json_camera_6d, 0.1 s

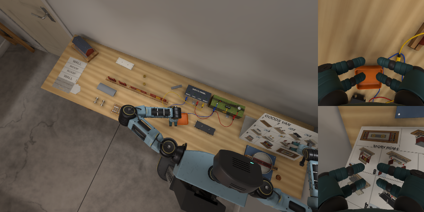R 920 274 1086, 44 5 90, -85 -31 43, 21, tips 19 -19 109, 19 19 109, -19 19 109, -19 -18 109. L 98 89 1257, -3 20 98, -3 -98 20, 21, tips 19 19 109, 19 -18 109, -19 -19 109, -19 18 109. Base. Camera 1294, 1 -25 -97
{"right": {"position": [0.920, 0.274, 1.086], "rotation": [-0.303, 0.948, 0.097, -0.847, -0.314, 0.430], "gripper": 0.021, "thumb": [0.019, -0.019, 0.109], "index": [0.019, 0.019, 0.109], "middle": [-0.019, 0.019, 0.109], "ring": [-0.019, -0.018, 0.109]}, "left": {"position": [0.098, 0.089, 1.257], "rotation": [-0.999, 0.020, -0.039, -0.028, -0.980, 0.198], "gripper": 0.021, "thumb": [0.019, 0.019, 0.109], "index": [0.019, -0.018, 0.109], "middle": [-0.019, -0.019, 0.109], "ring": [-0.019, 0.018, 0.109]}, "base": [0.000, 0.000, 0.000]}

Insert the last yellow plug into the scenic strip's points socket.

{"right": {"position": [0.920, 0.274, 1.086], "rotation": [-0.303, 0.948, 0.097, -0.847, -0.314, 0.430], "gripper": 0.021, "thumb": [0.019, -0.019, 0.109], "index": [0.019, 0.019, 0.109], "middle": [-0.019, 0.019, 0.109], "ring": [-0.019, -0.019, 0.109]}, "left": {"position": [0.098, 0.045, 1.248], "rotation": [-1.000, 0.024, -0.016, -0.026, -0.993, 0.112], "gripper": 0.021, "thumb": [0.019, 0.019, 0.109], "index": [0.019, -0.018, 0.109], "middle": [-0.019, -0.019, 0.109], "ring": [-0.019, 0.018, 0.109]}, "base": [0.000, 0.000, 0.000]}
